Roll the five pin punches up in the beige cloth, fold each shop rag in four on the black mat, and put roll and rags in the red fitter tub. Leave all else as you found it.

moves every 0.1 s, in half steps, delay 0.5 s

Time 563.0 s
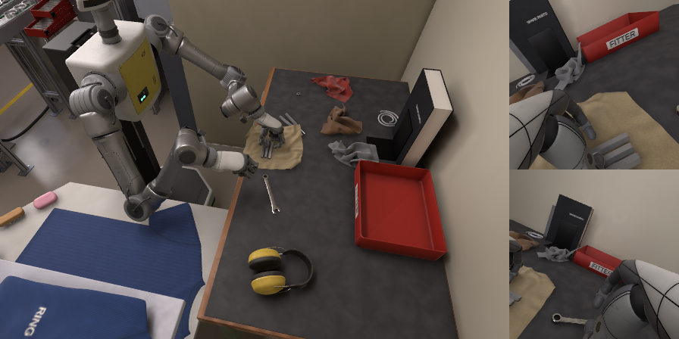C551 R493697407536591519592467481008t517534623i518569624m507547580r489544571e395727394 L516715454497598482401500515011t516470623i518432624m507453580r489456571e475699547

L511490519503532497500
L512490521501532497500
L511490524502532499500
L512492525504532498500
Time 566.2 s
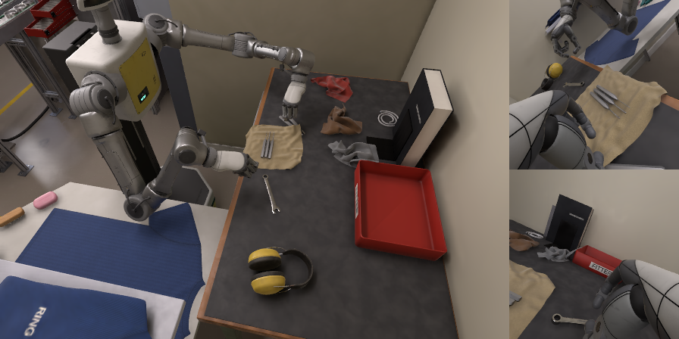C551 R493697407536591519592467481008t517534623i518569624m507547580r489544571e395727394 L537707488506600494545503589010t517468622i518430624m507453580r489456571e487672571

L507506521500532496500
L508504518498530496500
L507504515499526498500
L504504514501520497500
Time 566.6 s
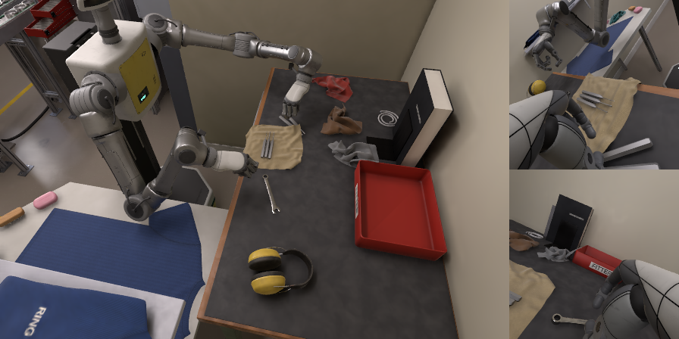C551 R493697407536591519592467481008t517534623i518569624m507547580r489544571e395727394 L539709492506599491565503576010t517468622i518430624m507453580r489456571e488669566

L502500510501514497500
L499500507501508497500
hold
hold
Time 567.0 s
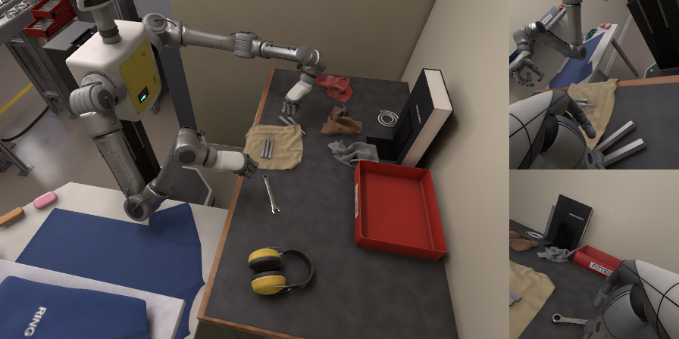C551 R493697407536591519592467481008t517534623i518569624m507547580r489544571e395727394 L542710496506599488581502558010t517468622i518430624m507453580r489456571e489666560

L497498503500500500500
hold
hold
L496504502501502502500
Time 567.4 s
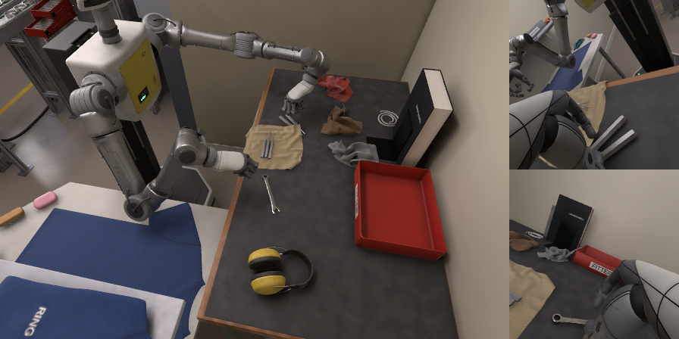C551 R493697407536591519592467481008t517534623i518569624m507547580r489544571e395727394 L543711497507599488586500550010t517468622i518430624m507453580r489456571e489665558

L496512500503502501500
L495520498503502501500
L495526498503504501500
L496528500503504501500
L496526500
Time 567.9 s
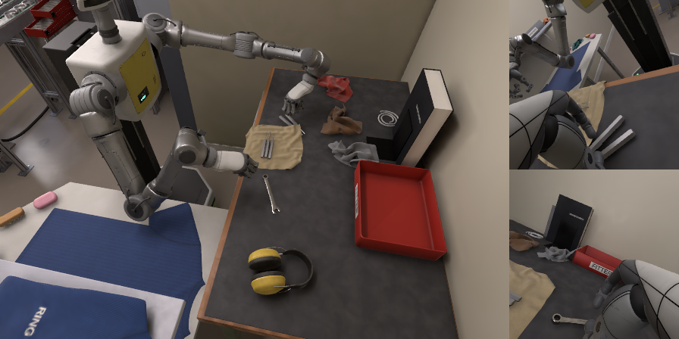C551 R493697407536591519592467481008t517534623i518569624m507547580r489544571e395727394 L543711497506599488587501550010t517468622i518430624m507453580r489456571e489665557

L494522501502500499500
L495516502
hold
hold
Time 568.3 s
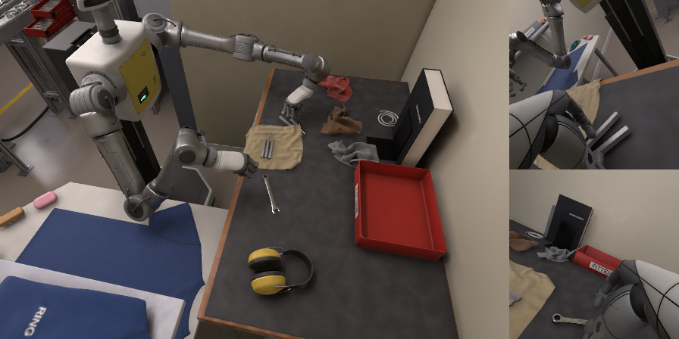C551 R493697407536591519592467481008t517534623i518569624m507547580r489544571e395727394 L542717497505599490588501548010t517468622i518430624m507453580r489456571e489666553

hold
Li499496502
L496504502
L496502502
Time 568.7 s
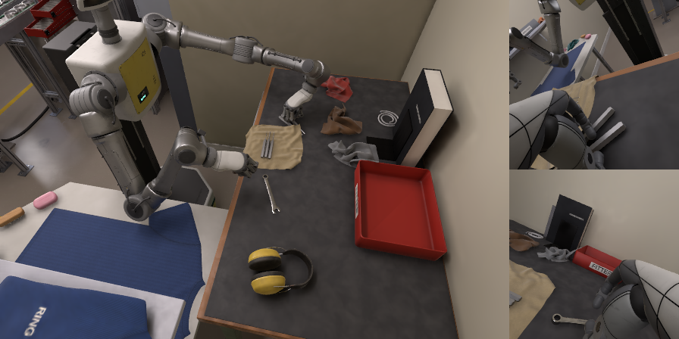C551 R492697407536591519592467481008t517534623i518569624m507547580r489544571e395727394 L542720497505599490588500548009t517468622i518432623m507453580r489456571e489668552

Li499495502
L496502502
Li499495502
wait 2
Lt501496500i500502501
L495500502t501495500i501504501
Lt501495500i501504500
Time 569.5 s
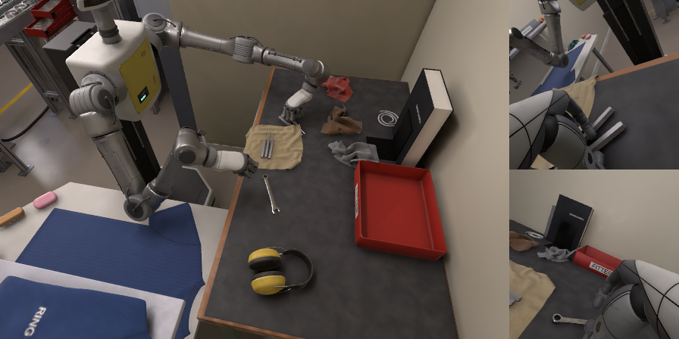C551 R493697407536591519592467481008t517534623i518569624m507547580r489544571e395727394 L542720497505599491588500548010t517468622i518431623m507453580r489456571e489667552

Lt501495500i501505500
Lt501495500i500505500
Lt501495500i500505500
Lt501495500i500503500
Lt500498499i500502499
L496500502t501495498i501505497m500500498r500500499
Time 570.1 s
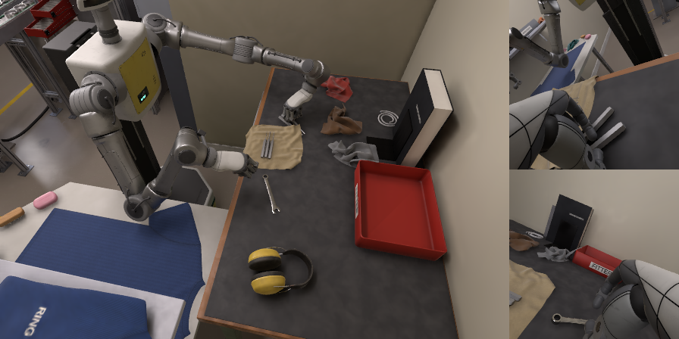C551 R493697407536591519593467481008t517534623i518569624m507547580r489544571e395727394 L542720497505599491588500548003t517463623i519435624m507453580r489456571e489668553

Lm500500496r500500497
Lt500494498i501507497
Lm500500497r500500497
Lm500500497r500500497
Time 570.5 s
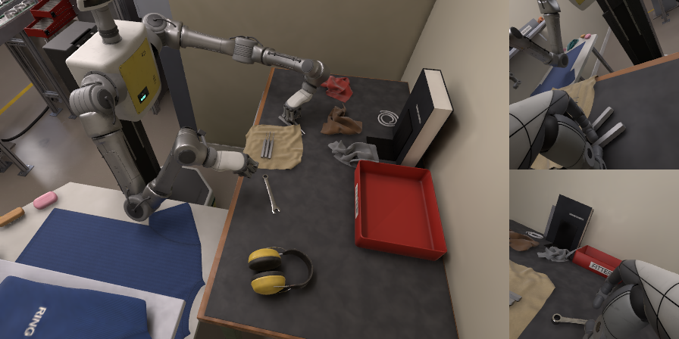C551 R493697407536591519592467481008t517534623i518569624m507547580r489544571e395727394 L542720497505599491588500548000t518460623i519437625m507453580r489456571e489668553

L496502502m500500497
hold
Lm500500498r500499498
L497500503
hold
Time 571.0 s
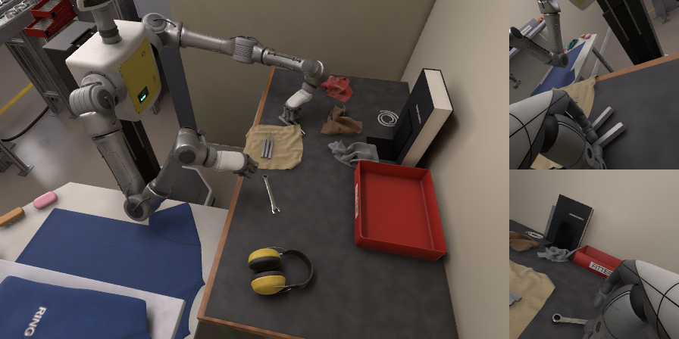C551 R493697407536591519592467481008t517534623i518569624m507547580r489544571e395727394 L542720497505599491588500548000t518460623i519438624m507453576r489456568e489668553

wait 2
Lt500497499i500503499
Lt500499500i500501500
Lt500501500i500499500
hold
Lt500502500i500498500
Lt500502500i500498500
L496498502t499505500i499494500
Lt499508500i499490500m500500504r500501503
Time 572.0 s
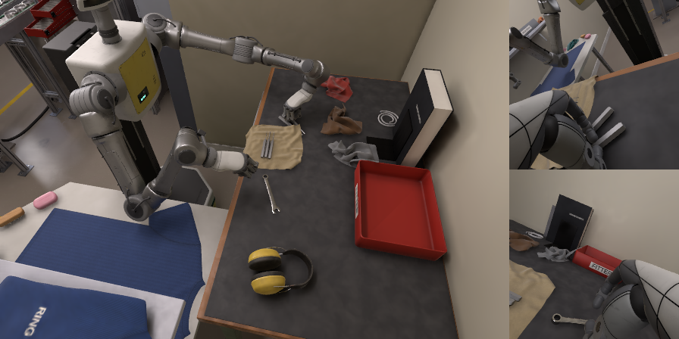C551 R493697407536591519592467481008t517534623i518569624m507547580r489544571e395727394 L542720497505599491588500548000t518460623i519437624m507453573r489455564e489668553

Lt498510499i498486499m500500505r500501505
Lt499508499i498487499m500500506r500501506
Li498490499
Lm499500503
L496500502i500498500r500500501
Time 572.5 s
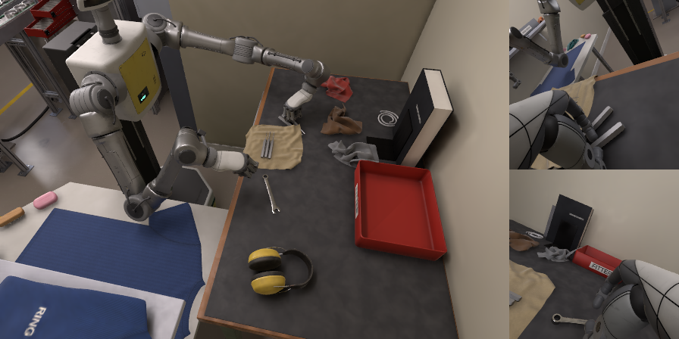C551 R493697407536591519592467481008t517534623i518569624m507547580r489544571e395727394 L542720497505599491588500548004t517464623i518434624m507453573r489455564e489668553

Li500501500
L496500502i500503500
Li500503501
Li500504501
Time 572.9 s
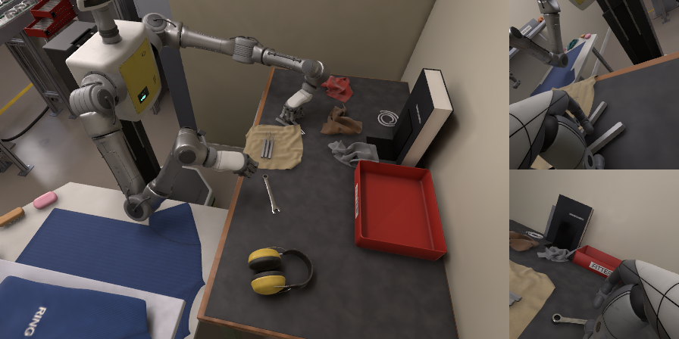C551 R493697407536591519592467481008t517534623i518569624m507547580r489544571e395727394 L542720497505599491588500548021t516473622i517419623m507453579r489456570e489668553

Li500503501
Li500503500
Lt500497500
Lt501496500i501505500
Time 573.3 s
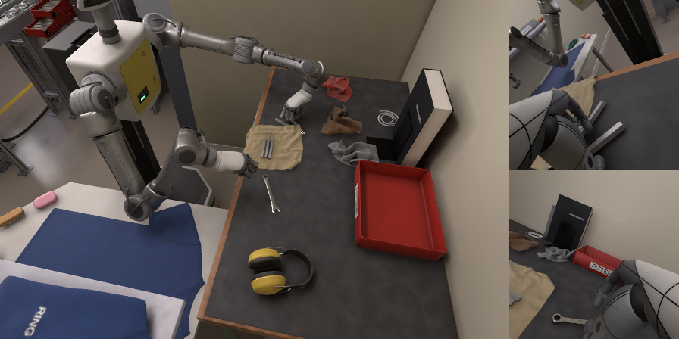C551 R493697407536591519592467481008t517534623i518569624m507547580r489544571e395727394 L542721497505599491588500548020t516473622i517420623m506453580r489456571e489668552

Lt501496500
Lt501497500i501505500
Lt500499500i500502499
Lt500496499i500504498m500500498r500500499
L496500502t500501500i499500500m501500500r500500501
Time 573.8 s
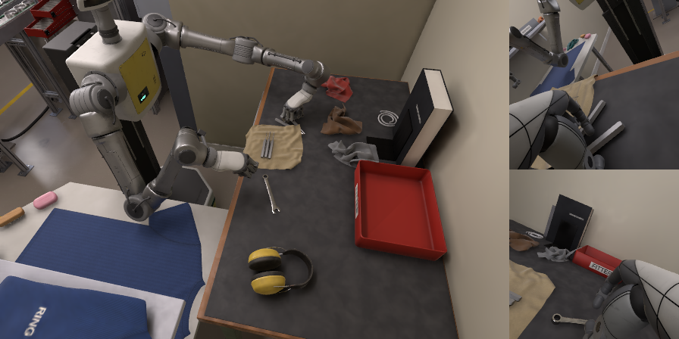C551 R493697407536591519592467481008t517534623i518569624m507547580r489544571e395727394 L542721497505599491588500548016t516471622i517425624m506453580r489456571e489668553

L496502502t500498500i500503500r500500499
L496502502t500496499i501505499m500500498r500500497
Lt500493499i501507498m500500496
L496500502t500501500i500500501m500500501r500500501
L496502502t499504501i499497502r500500503
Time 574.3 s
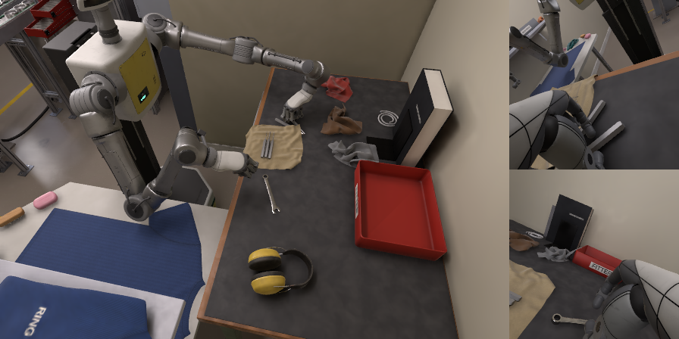C551 R493697407536591519592467481008t517534623i518569624m507547580r489544571e395727394 L542721497505599491588500548009t517467621i518430623m506453579r489456571e489668552

L496502502m500500502
L495504502i499497501m500500501
Li499496501
Li499495502
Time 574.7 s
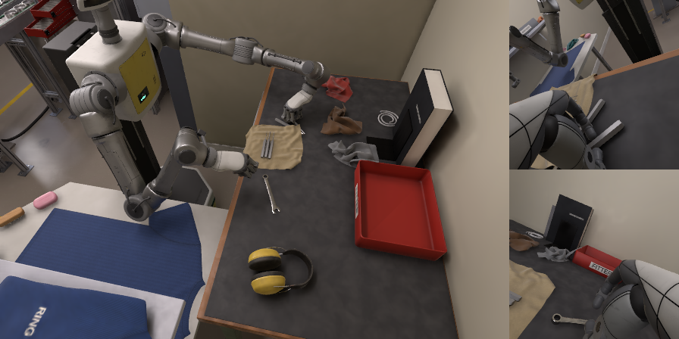C551 R493697407536591519592467481008t517534623i518569624m507547580r489544571e395727394 L542721497505599491588500548003t518463621i519434622m507453577r489456568e488668552

hold
Lt500500501i499495503
hold
L496502502t500498501i500500502
L496502502t501495500i500503501
L496502502i500504501
L497502503t501495500i500504501
Lt501495500i501504500
Lt501495500i501505500
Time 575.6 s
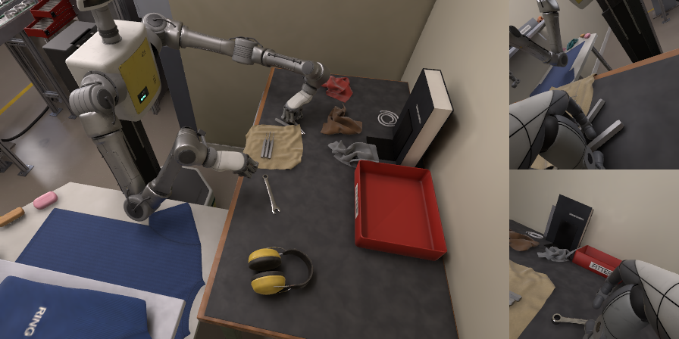C551 R493697407536591519592467481008t517534623i518569624m507547580r489544571e395727394 L542721497505599491588500548008t517467622i518432623m507453580r489456571e488668552

L497500503t500498499i500502499
Lt500496498i500504498m500500498r500500498
Lt500496498m500500497r500500497
Lt500495498i501505498m500500496r500500497
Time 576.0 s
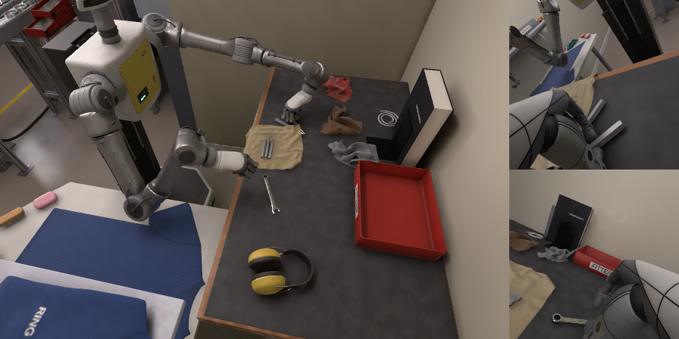C551 R493697407536591519592467481008t517534623i518569624m507547580r489544571e395727394 L542721496505599491588500548000t518461623i519436624m507453580r489456571e488668552

Lt500495499m500500496r500500497
Lt500495499m500500497r500500497
Lt500495499m500500497
Lr500499498
hold
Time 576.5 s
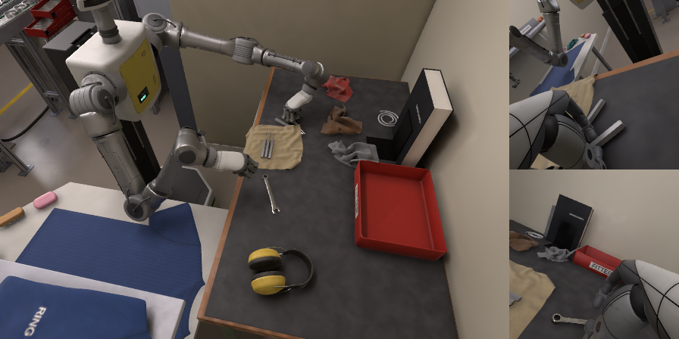C551 R493697407536591519592467481008t517534623i518569624m507547580r489544571e395727394 L542721496505599491588500548000t518461622i519437623m507453577r489456569e488668552

L495498504
L494496507
L494494507
L493492508
L493490508
